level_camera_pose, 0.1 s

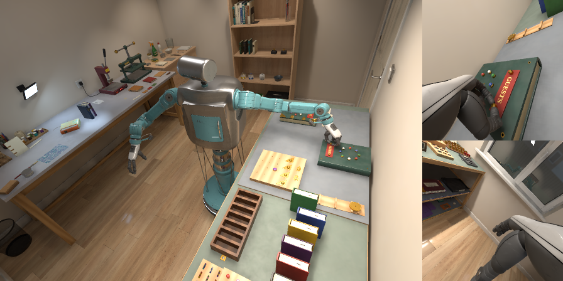R -577 886 921, 0 100 0, -37 0 -93, 96, tips 15 -12 123, 21 106 124, 4 106 125. L 579 958 986, 2 100 -3, -53 3 85, 1, tips 17 -34 106, 19 -56 108, 6 -44 66. Base. Camera 1014, -10 63 77, 99 15 0
R356721480500600500463500407096t500500500i500500500m500500500 L645740496502600497447503585001t500500500i500500500m500500500 B500500500

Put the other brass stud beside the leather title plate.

L645739496502600497447503585000t500499500i501504498
